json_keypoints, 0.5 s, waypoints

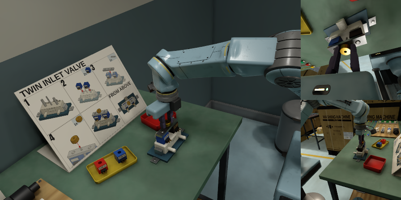R 525 258 103, 0 0 -100, -18 -98 0, 25. Base. Camera 160 802 603, 53 -66 -53, -82 -57 -11
{"arm": {"points": [525.3, 257.4, 222.6, 529.6, 279.5, 102.6, 521.4, 235.6, 102.5]}, "base": [0.0, 0.0, 0.000]}

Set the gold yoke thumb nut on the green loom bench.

{"arm": {"points": [527.7, 256.6, 222.6, 527.4, 274.0, 102.4, 529.3, 237.7, 102.7]}}
